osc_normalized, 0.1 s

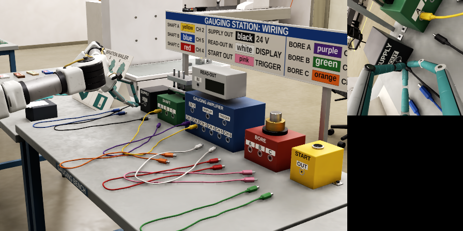R 754 244 902, 76 9 -64, -64 -9 -77, 7, tips 0 -5 197, 10 6 199, -10 6 199. Base. Camera 97 -1699 1447, 38 88 -28, 92 -39 -1

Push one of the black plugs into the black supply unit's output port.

[0.017, 0.008, -0.006, 0.000, 0.000, 0.000, 0.84, 0.000, 0.000, 0.000, 0.000, 0.000, 0.000, 0.006, 0.000, 0.000, 0.000, 0.000, 0.000]
